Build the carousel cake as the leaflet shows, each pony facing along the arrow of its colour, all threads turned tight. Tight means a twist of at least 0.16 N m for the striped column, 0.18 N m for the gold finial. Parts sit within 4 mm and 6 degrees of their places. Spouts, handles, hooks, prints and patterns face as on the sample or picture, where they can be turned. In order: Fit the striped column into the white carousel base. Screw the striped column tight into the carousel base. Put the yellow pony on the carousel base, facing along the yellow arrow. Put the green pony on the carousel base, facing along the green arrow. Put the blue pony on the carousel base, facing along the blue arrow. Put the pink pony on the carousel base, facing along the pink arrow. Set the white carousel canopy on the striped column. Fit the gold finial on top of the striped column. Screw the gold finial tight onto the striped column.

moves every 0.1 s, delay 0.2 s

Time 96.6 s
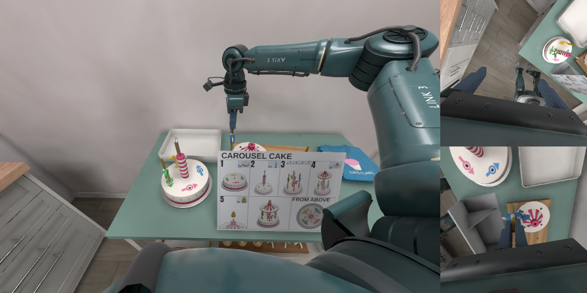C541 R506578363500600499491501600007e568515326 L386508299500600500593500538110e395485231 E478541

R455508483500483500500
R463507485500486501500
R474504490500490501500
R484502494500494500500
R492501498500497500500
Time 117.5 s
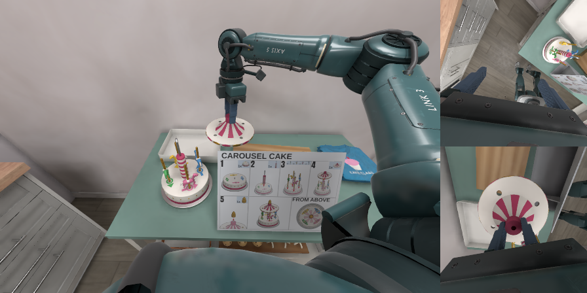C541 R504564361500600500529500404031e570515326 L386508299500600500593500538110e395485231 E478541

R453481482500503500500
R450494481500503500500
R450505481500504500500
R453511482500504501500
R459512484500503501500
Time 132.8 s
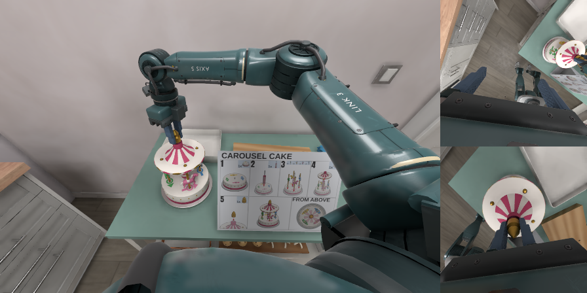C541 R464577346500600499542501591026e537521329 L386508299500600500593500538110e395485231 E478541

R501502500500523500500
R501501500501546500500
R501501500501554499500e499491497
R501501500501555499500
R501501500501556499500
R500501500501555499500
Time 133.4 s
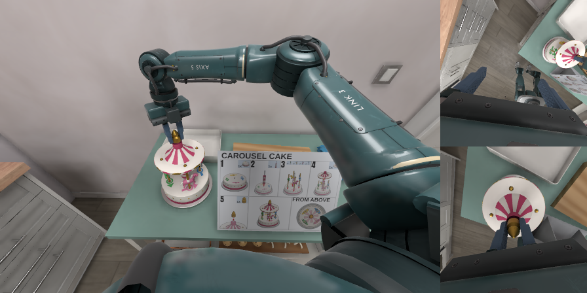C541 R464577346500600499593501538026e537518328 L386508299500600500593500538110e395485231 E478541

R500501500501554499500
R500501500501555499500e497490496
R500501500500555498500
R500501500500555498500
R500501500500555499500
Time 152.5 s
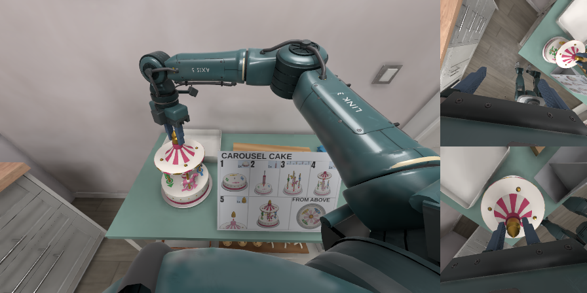C541 R464578345500600500591500459036e537521329 L386508299500600500593500538110e395485231 E478541

R500501500499445501500
R500500500500445501500
R500500500500444500500e500501500
R500500500500445500500
R499500500499458500486
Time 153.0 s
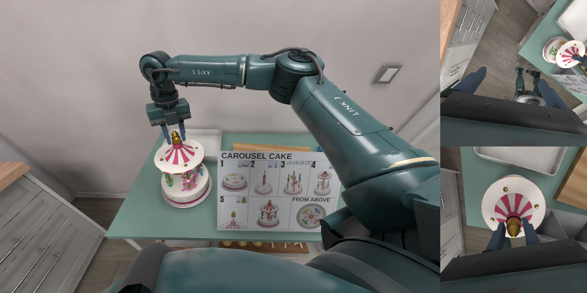C541 R464578345500600500581500559036e537523329 L386508299500600500593500538110e395485231 E478541

R500500500499479500500
hold
hold
R500500499501513500500
R500500500501535500500
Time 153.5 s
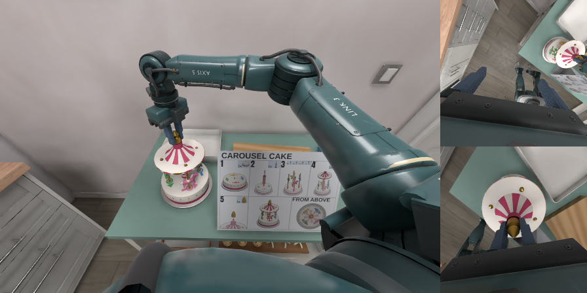C541 R464578345500600499552501585026e537524330 L386508299500600500593500538110e395485231 E478541

R500500500500550500500
R500500499501555499500
R500501500501556499500
R500502500501555499500e499493498
R500503499501555499500
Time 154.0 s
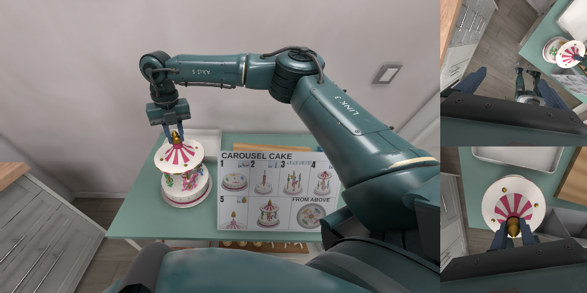C541 R464578345500600499599500515026e537523329 L386508299500600500593500538110e395485231 E478541

R500504499500555499500
R500504500500555499500
R500504499500555499500
R500504499500556499500e498492497
R500504500500555499500
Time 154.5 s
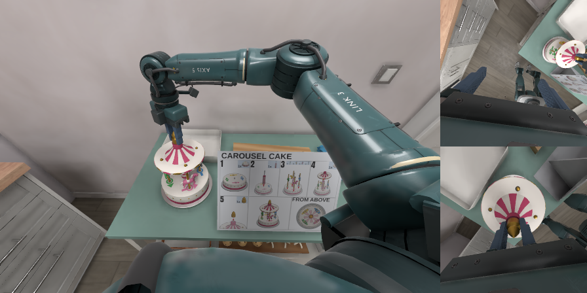C541 R464578345499600500563500422026e537520329 L386508299500600500593500538110e395485231 E478541

R500505500500555499500
R500505499500556498500
R500505499500556498500
R500504500500555499500
R500504500500555499500e497491496
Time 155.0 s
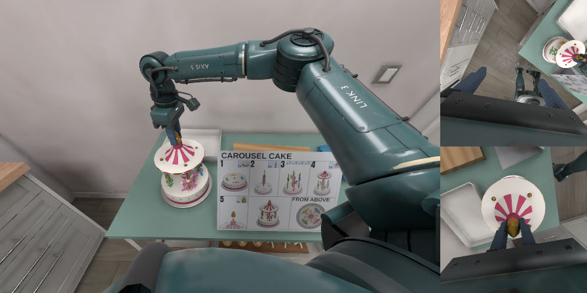C541 R464578345500600500464500407026e536515327 L386508299500600500593500538110e395485232 E478541

R500504500500555499500e496490495
R500505500500555499500e496492496
R500505500500556499500e496492496
R501505500500555499500
R501505500500555499500
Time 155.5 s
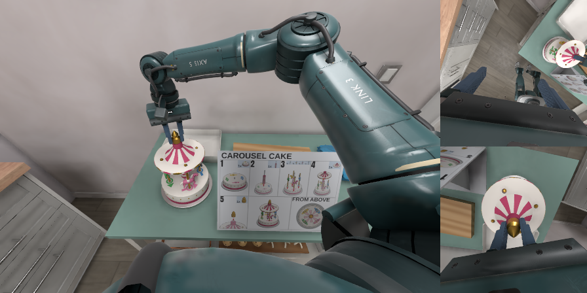C541 R464578346499600500401499484026e535510325 L386508299500600500593500538110e395485232 E478541

R500505500500556498500
R500505500500555498500
R501505500500555499500
R501505500500555499500
R500505500500555499500
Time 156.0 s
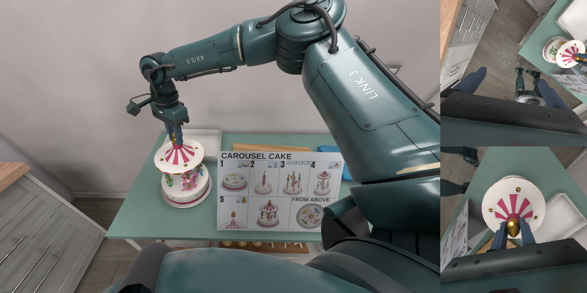C541 R464578346499600500436500577026e533505322 L386508299500600500593500538110e395485232 E478541

R501505500500555499500e490489490
R501504500500543499500
R501504500499521499500
R501504500499506499500
hold
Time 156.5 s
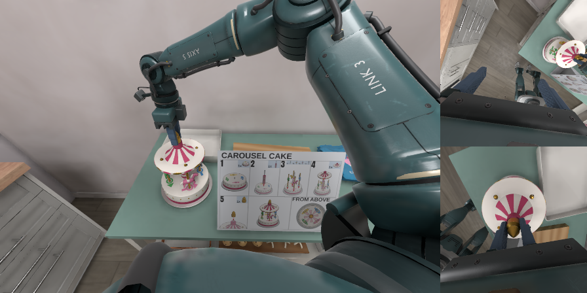C541 R464578346499600500511500599026e531500318 L386508299500600501593500538110e395485232 E478541

hold
R500504500499499499510
hold
hold
R501504502
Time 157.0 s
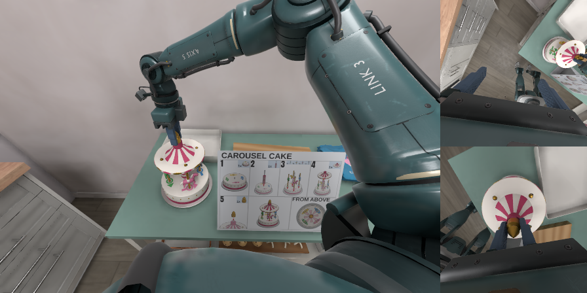C541 R464578345500600499512501599035e530500318 L386508299500600501593500538110e395485232 E478541

R501502502500487500500
R501500502500465500500
R500499501500449500500
R500499500500444500500
R499500499499444500500
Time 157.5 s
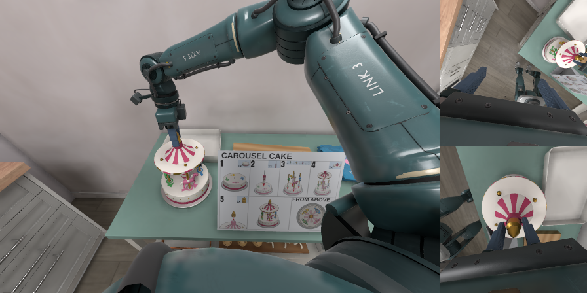C541 R464578345500600500468500595036e532503320 L386508299500600500593500538110e395485231 E478541

R500500500499444500500
R500500501499444501500
R500500500500444501500
R500500500500444500500e503507504
R500500500500444500500
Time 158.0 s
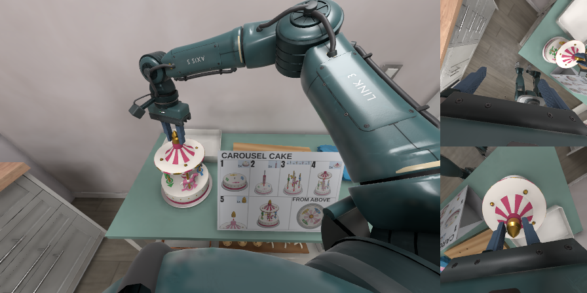C541 R464578345500600499402500519036e535509324 L386508299500600500593500538110e395485231 E478541

R499500500499444500500
R500500500499444500500
R500500500500456501486
R500500500500479501500
hold
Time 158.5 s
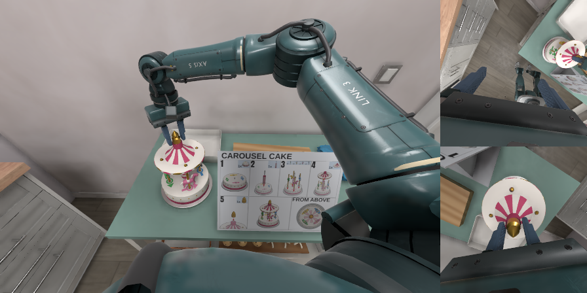C541 R464578345500600500430500429031e536514326 L386508299500600500593500538110e395485231 E478541

hold
R500501499500512500500
R500501500500533499500e497492496
R500502500500548499500
R500504500500552499500
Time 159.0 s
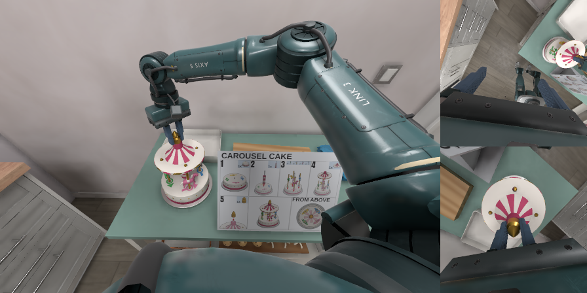C541 R464578345500600499418499442025e536513326 L386508299500600500593500538110e395485231 E478541

R500505500500542499500
R500505500500522500500
R500505500501507499500
hold
hold
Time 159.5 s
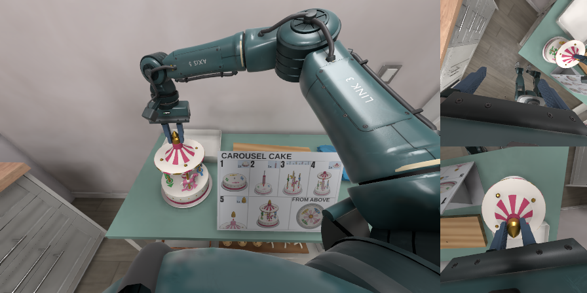C541 R464578345500600499400499494026e535510325 L386508299500600500593500538110e395485231 E478541

R500504500500501499490
hold
hold
hold
R500504500500505499500
R500504500500514499500
